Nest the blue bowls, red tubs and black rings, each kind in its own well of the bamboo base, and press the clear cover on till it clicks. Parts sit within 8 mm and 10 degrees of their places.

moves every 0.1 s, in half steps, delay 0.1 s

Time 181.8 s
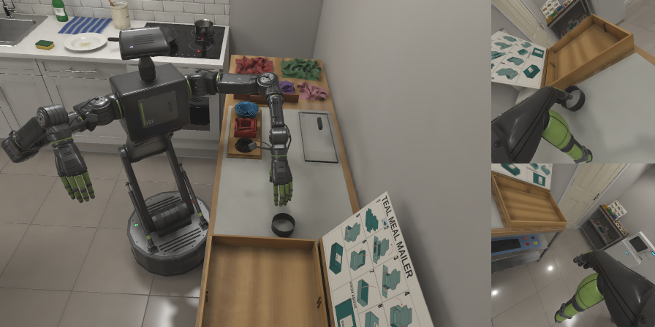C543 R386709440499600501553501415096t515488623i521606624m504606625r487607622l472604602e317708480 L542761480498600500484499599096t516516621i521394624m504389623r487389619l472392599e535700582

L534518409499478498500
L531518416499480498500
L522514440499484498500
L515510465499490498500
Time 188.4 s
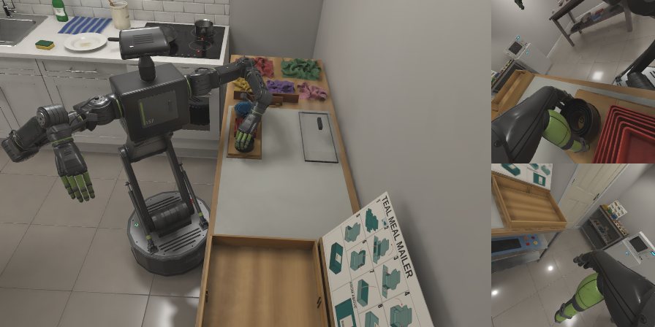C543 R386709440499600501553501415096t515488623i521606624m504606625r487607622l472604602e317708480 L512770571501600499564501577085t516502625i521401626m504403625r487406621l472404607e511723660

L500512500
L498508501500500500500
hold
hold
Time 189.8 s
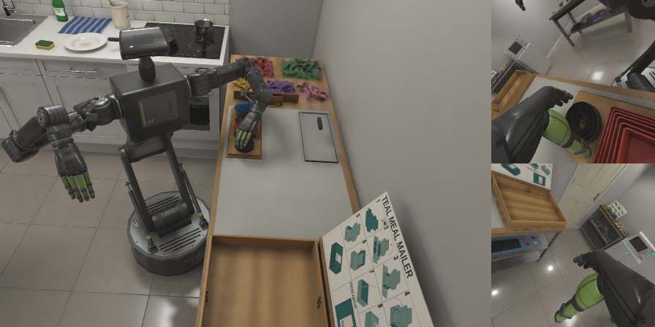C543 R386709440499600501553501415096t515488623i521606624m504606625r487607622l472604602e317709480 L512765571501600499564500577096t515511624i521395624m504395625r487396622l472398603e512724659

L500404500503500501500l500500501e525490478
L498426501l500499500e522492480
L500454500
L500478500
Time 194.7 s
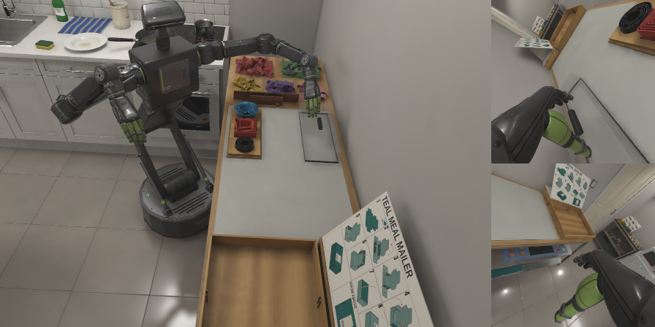C543 R410709505499600501565501424096t515488623i521606624m504606625r487607622l472604602e337709536 L594749608525597498511499599096t515511623i521397625m504395625r487394622l473400604e537705691

L561516464499488498500e505504412
L536510478
L516502493499496498500
hold
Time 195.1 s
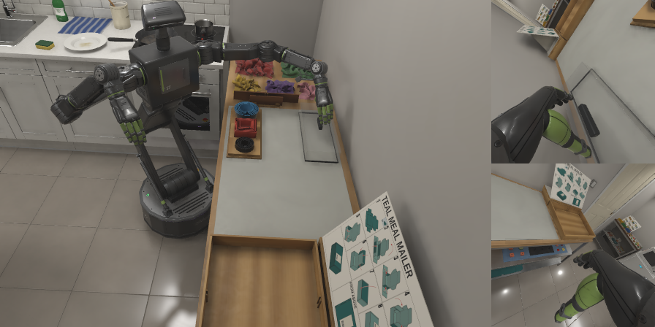C543 R410709505499600501565501424096t515488623i521606624m504606625r487607622l472604602e336709536 L605752601525597499504500600096t515511623i521397625m504395625r487394622l473400604e538706673

hold
hold
hold
hold
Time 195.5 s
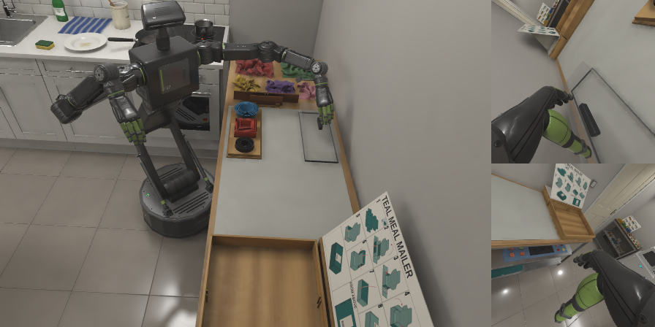C543 R410709506499600501565501424096t515488623i521606624m504606625r487607622l472604602e336709536 L605752601526597499503500600096t515511623i521397625m504395625r487394622l473400604e538706672

hold
hold
L496496502
hold
hold
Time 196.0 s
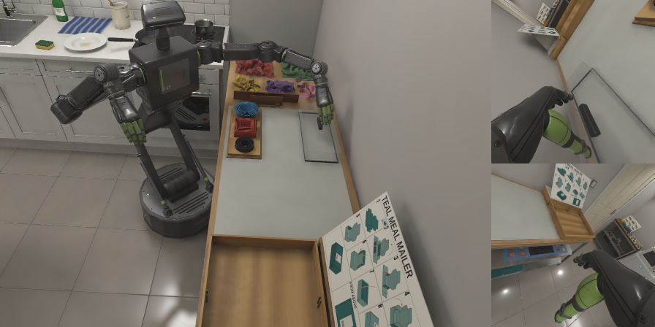C543 R410709506499600501565501424096t515488623i521606624m504606625r487607622l472604602e336709536 L605752601526597499504500600096t515511623i521397625m504395625r487394622l473400604e538706672

hold
L495512504t500497501i500504500m500505500r500505500l499505503
L491526504500502500500i500504500
L492536506t500496501i500502500m500505500r500505500
L495538502t500495500m500505500r500505500l500503501
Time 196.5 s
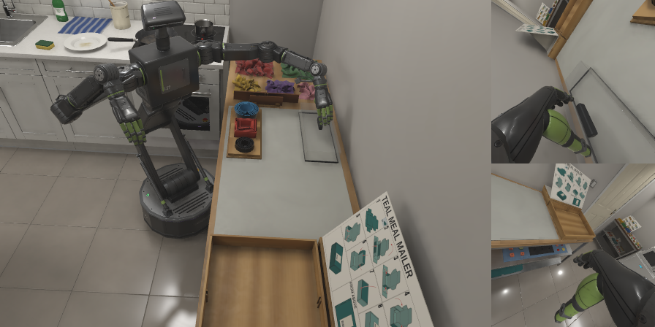C543 R410709505499600501565501424096t515488623i521606624m504606625r487607622l472604602e336709536 L605755601526597499504500600093t515509624i521403627m504399625r487398622l472404606e538707673

L498530501m500505500r500505500
L499522503t500496500i500492498m500505500r500505500l500505502
Lt499495500m500505500r500505500l500510502
L499502503t500495500m500505500r500505500
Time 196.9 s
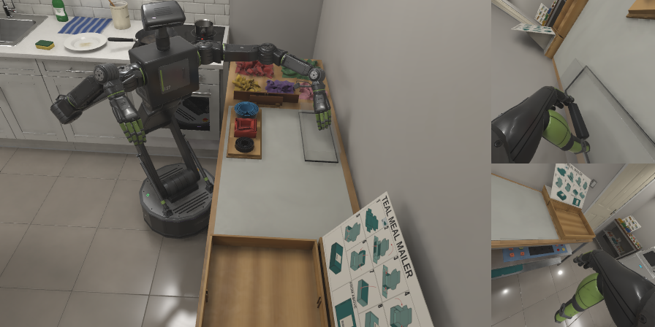C543 R410709505499600501565501424096t515488623i521606624m504606625r487607622l472604602e336709536 L604762601526597499504500600085t515503624i521402627m504404625r487404621l472407608e539710674

Lt500495500m500500501r500505500
Lt500496500m500499500r500505500l500504500
Lt500496501i500502501m500502500r500498500l500490498
Lt500487501i500507502m500505500l500488498
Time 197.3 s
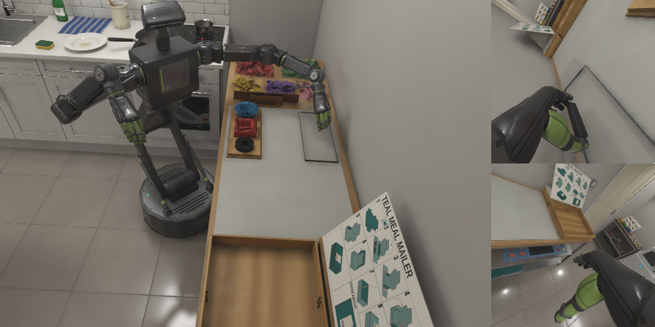C543 R410709506499600501565501424096t515488623i521606624m504606625r487607622l472604602e336709536 L604762602526597499504500600082t515499624i521397625m504405626r488410621l472417609e539710674

Lt501478500i500511503m500508500
Lt501477499i500510502m500508499
Lm500510500
hold
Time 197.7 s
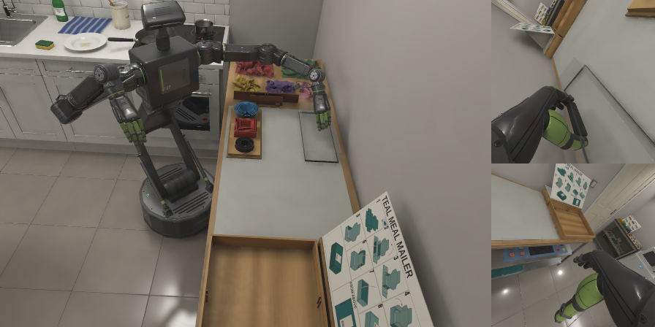C543 R410709506499600501565501424096t515488623i521606624m504606625r487607622l472604602e336709536 L604762602526597499504500600076t515495625i521402627m504405625r487407621l472406608e539710674

L498496501
L496486502
L496470502497500499500
L499442503
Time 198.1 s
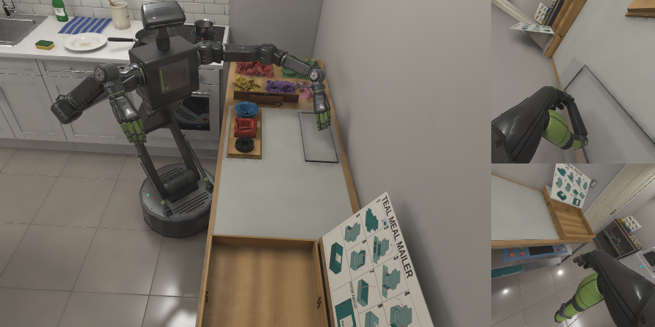C543 R410709505499600501565501424096t515488623i521606624m504606625r487607622l472604602e336709536 L604762602526597500504499600075t516494625i521403627m504405626r487407621l472406608e539710674

L497420503e499464494
L496412502e497460488
L494420501t498480499m501511499e498468486
L496442502e498478486
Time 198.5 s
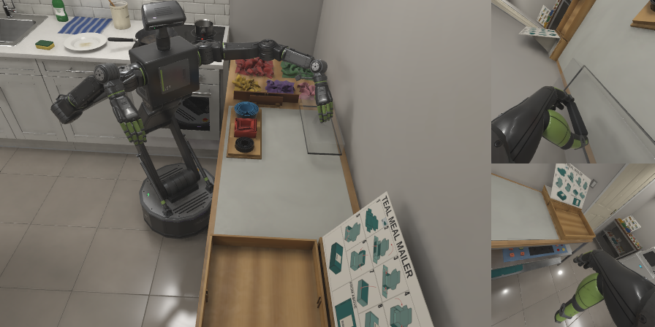C543 R410709506499600501565501424096t515488623i521606624m504606625r487607622l472604602e336709536 L604748602526597498504501600075t517494625i521403627m504405626r487407621l472407608e538704674

L498464501e496486491
L496482502
hold
L497494503
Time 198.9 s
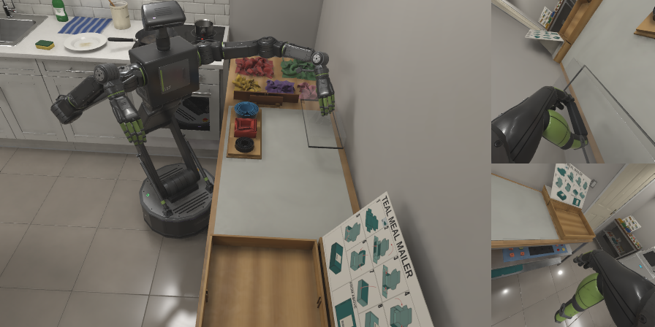C543 R410709505499600501565501424096t515488623i521606624m504606625r487607622l472604602e336709536 L604740602526597498504500600075t516494625i521403627m504405626r487407621l472407608e538701673

hold
hold
hold
hold
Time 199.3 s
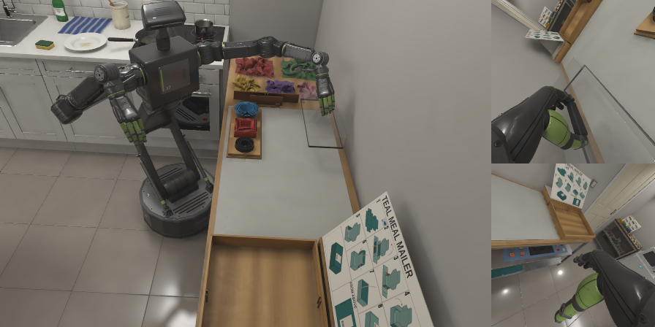C543 R410709506499600501565501424096t515488623i521606624m504606625r487607622l472604602e336709536 L604740602526597498504500600075t516494625i521403627m504405626r487407621l472407608e538701673

hold
hold
L477490503
L454486505
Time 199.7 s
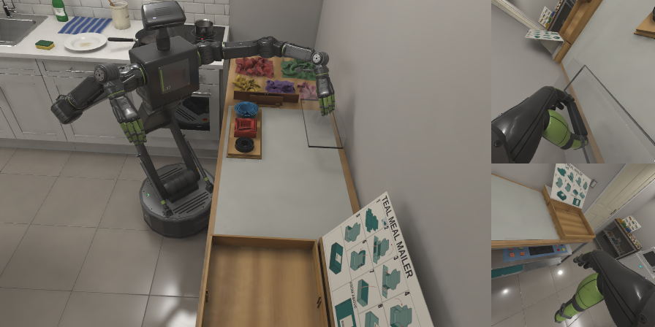C543 R410709506499600501565501424096t515488623i521606624m504606625r487607622l472604602e336709536 L604740602526597498504500600075t516494625i521403627m504405626r487407621l472407608e538701673

L424482505
L399480505
L387480506
L384482505e486490558
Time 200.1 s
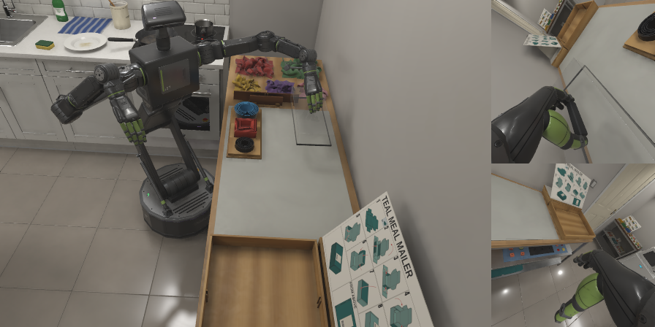C543 R410709506499600501565501424096t515488623i521606624m504606625r487607622l472604602e336709536 L587738603527596498504500600075t515494625i521403627m504405626r487407621l472407608e537700687

L384486505501500502500
L384490505
L384494505
L384496505
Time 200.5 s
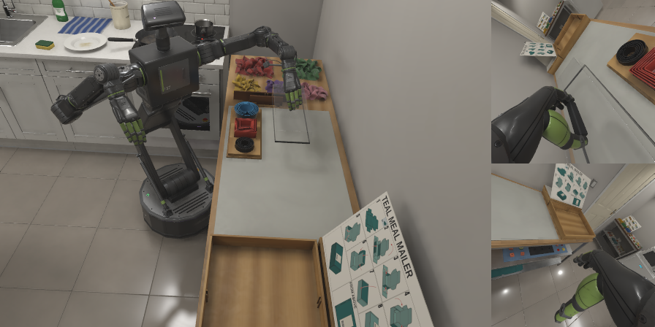C543 R410709506499600501565501424096t515488623i521606624m504606625r487607622l472604602e336709536 L563736604526596499504500600075t515494625i521403627m504405626r487407621l472407608e534699699

L385500507
L385500507
L387504506e497492503
L389508505e498486496
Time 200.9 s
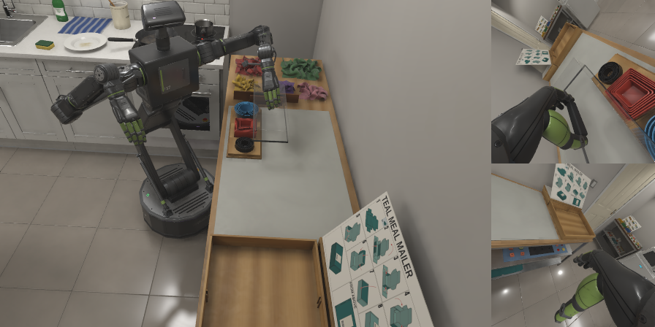C543 R410709506499600501565501424096t515488623i521606624m504606625r487607622l472604602e337709536 L538736605526596499504500600075t515494625i521403627m504405626r487407621l472407608e532700704

L393512505e501484487
L400512507
L425508504
L453506503
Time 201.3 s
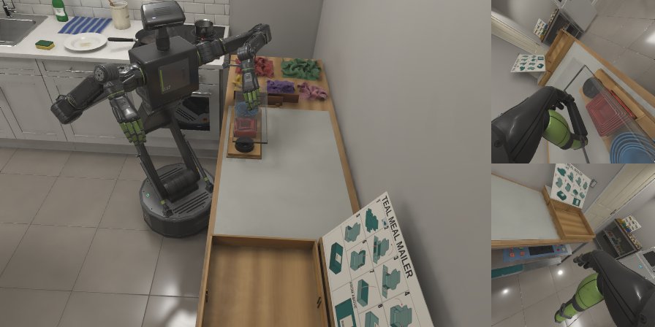C543 R410709505499600501565501424096t515488623i521606624m504606625r487607622l472604602e337709536 L516740606526596499504500600075t516494625i521403627m504405626r487407621l472407608e532697702

L477502503
hold
hold
hold
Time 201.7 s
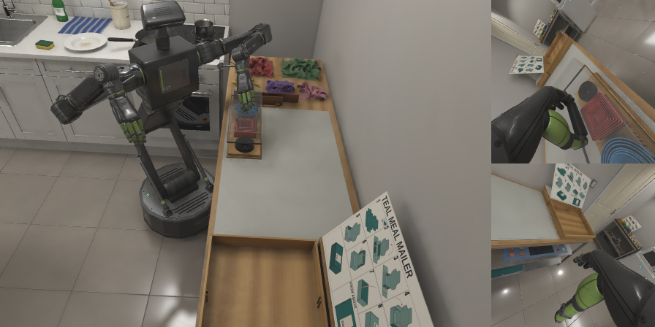C543 R410709505499600501565501424096t515488623i521606624m504606625r487607622l472604602e337709536 L512741606526597499504500600075t515494625i521403627m504405626r487407621l472407608e533696700

hold
hold
L501496502
hold
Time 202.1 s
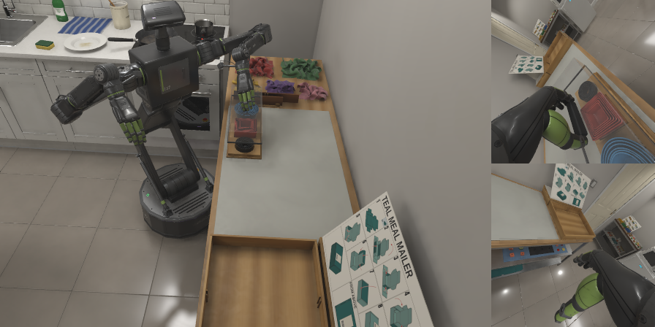C543 R410709505499600501565501424096t515488623i521606624m504606625r487607622l472604602e336709536 L512741606526597499504500600075t515494625i521403627m504405626r487407621l472407608e533696700

hold
hold
L507500497501500502500
L516506493502500504500
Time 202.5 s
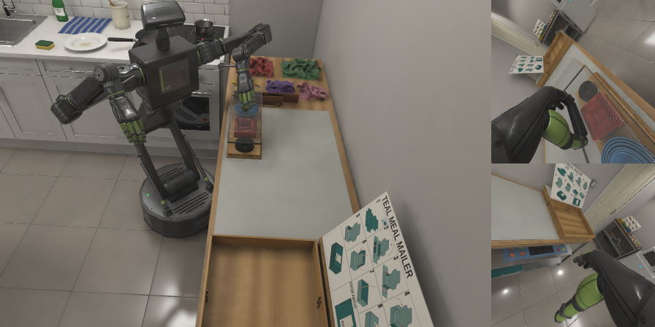C543 R410709505499600501565501424096t515488623i521606624m504606625r487607622l472604602e336709536 L513741606526597499504500600075t516494625i521403627m504405626r487407621l472407608e533696700

L515522494502502505500
L507534497502502505500
L504538498500500504500
L500536500499500503500
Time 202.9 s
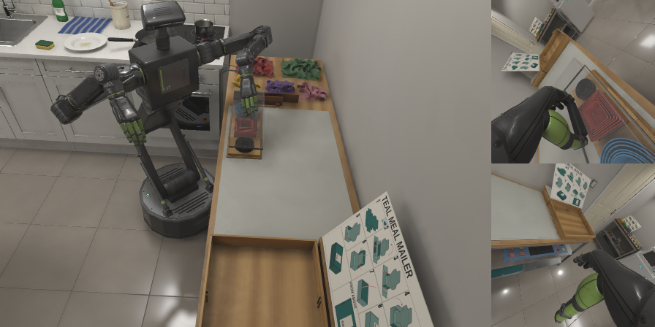C543 R410709505499600501565501424096t515488623i521606624m504606625r487607622l472604602e336709536 L515747604522598501505498600075t515494625i521403627m504405626r487407621l472407608e533698700

L497526503
L497514503
hold
Lt500481499i498505501m501512500
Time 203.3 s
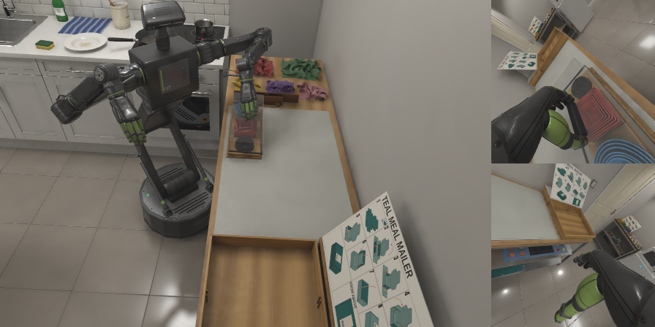C543 R410709506499600501565501424096t515488623i521606624m504606625r487607622l472604602e336709536 L515753604521598501505498600075t515494625i521403627m504405626r487407621l472407608e534701700

hold
hold
L500504500501500502500
L500512500502500504500
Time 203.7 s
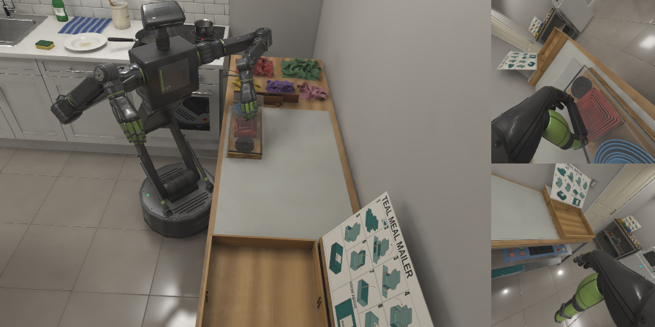C543 R410709505499600501565501424096t515488623i521606624m504606625r487607622l472604602e336709536 L515753604521598501505498600075t516494625i520402626m504405626r487407621l472407608e534701700

L499510507500500504500
L499502513
L497500512496500500500
L493500510
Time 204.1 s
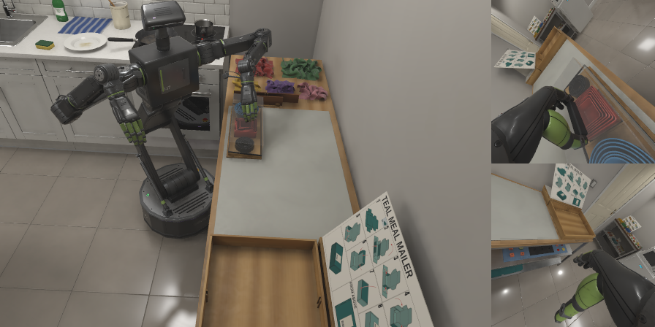C543 R410709505499600501565501424096t515488623i521606624m504606625r487607622l472604602e336709536 L516756605519598500505499600075t516494625i520402626m504404626r487407621l472407608e534702701

L488498507
L485496505
L486500504500500496500t499482499i500507502e502488495
L488504503499500492500
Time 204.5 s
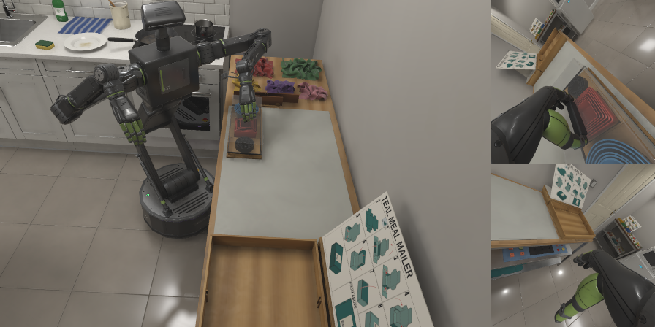C543 R410709505499600501565501424096t515488623i521606624m504606625r487607622l472604602e336709536 L514756606519598499505500600075t515494625i520402626m504404626r487407621l472407608e534703702

L492510501499500492500
L498514501500500496500
L503508501
hold
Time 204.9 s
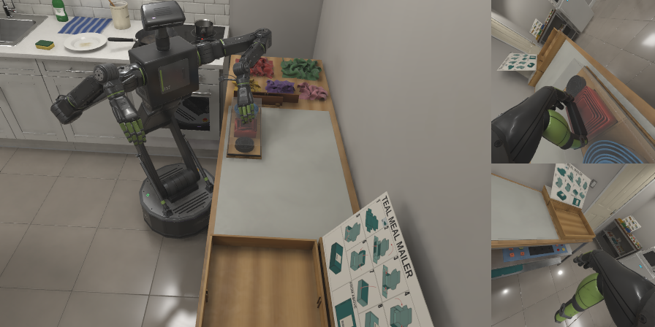C543 R410709505499600501565501424096t515488623i521606624m504606625r487607622l472604602e336709536 L513759606524597498505500600076t515494625i521401626m504404626r487407621l472407608e534702700

L499496503
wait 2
L499500503
L499506503
L499508503
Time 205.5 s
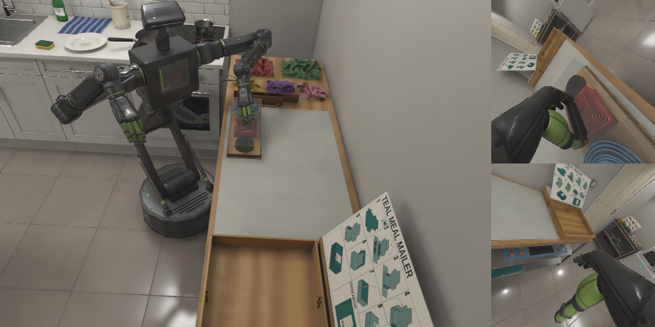C543 R410709505499600501565501424096t515488623i521606624m504606625r487607622l472604602e337709536 L513759606524597498505500600076t515494625i521401626m504404626r487407621l472407608e534702700

L499512503
L499516503
L500520504
L502524504
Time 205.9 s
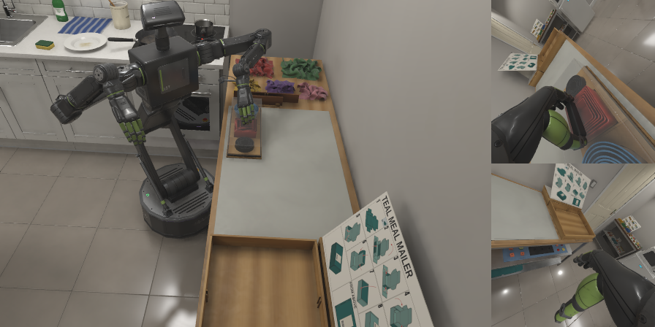C543 R409709506500600501565501424096t515488623i521606624m504606625r487607622l472604602e337709536 L513760605525597498505501600076t514494625i521401626m504405626r487407621l472407608e534703700

L502528504t502479499i500508502m501509499
L503528503
L504532505
L505536507
